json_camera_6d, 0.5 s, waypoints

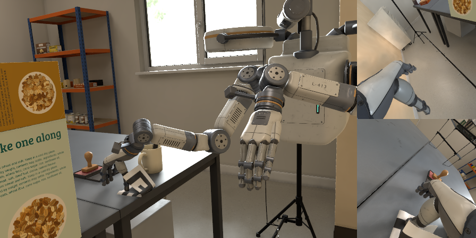R -208 217 1018, 0 97 24, -87 -12 47, 76, tips 14 2 125, 21 93 126, 4 92 125, -13 90 122, -28 92 108. L 166 119 673, 7 98 17, 53 -18 82, 96, tips 15 12 123, 21 -106 124, 4 -106 125, -13 -107 122, -28 -104 102. Camera 1136, -7 -98 -17
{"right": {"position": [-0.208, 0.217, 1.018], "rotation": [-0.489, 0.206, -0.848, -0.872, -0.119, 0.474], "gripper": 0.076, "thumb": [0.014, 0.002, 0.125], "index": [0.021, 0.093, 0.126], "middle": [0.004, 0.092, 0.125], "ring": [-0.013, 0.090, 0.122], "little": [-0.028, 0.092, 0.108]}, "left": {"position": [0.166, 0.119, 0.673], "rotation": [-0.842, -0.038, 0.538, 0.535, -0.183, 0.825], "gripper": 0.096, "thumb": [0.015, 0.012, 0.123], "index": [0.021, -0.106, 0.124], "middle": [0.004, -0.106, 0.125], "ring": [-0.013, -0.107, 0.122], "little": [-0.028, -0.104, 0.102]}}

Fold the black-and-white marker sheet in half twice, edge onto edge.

{"right": {"position": [-0.201, 0.220, 1.015], "rotation": [-0.489, 0.211, -0.847, -0.872, -0.159, 0.464], "gripper": 0.059, "thumb": [0.015, 0.009, 0.124], "index": [0.021, 0.081, 0.125], "middle": [0.004, 0.082, 0.125], "ring": [-0.013, 0.081, 0.122], "little": [-0.027, 0.083, 0.109]}, "left": {"position": [0.166, 0.119, 0.673], "rotation": [-0.843, -0.038, 0.537, 0.534, -0.183, 0.825], "gripper": 0.096, "thumb": [0.015, 0.012, 0.123], "index": [0.021, -0.106, 0.124], "middle": [0.004, -0.106, 0.125], "ring": [-0.013, -0.107, 0.122], "little": [-0.028, -0.104, 0.102]}}
